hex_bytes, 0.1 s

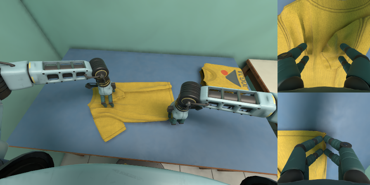R 176 559 220, 0 100 0, 4 0 -100, 0, tips 18 -9 131, 19 7 132, -19 7 129, -19 -9 129. L -162 557 338, 0 100 0, -4 0 100, 78, tips 19 46 131, 19 -48 131, -19 -48 131, -19 48 131. Base. Head 6 56. Camera 590, 0 83 56, 100 0 0

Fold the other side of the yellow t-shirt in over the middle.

800800800800800800FFF8008008008008008008008008008008008008027F77C08008008007CD8007C37FC80082D7FD80082D7FD8007C97FD800800800800800
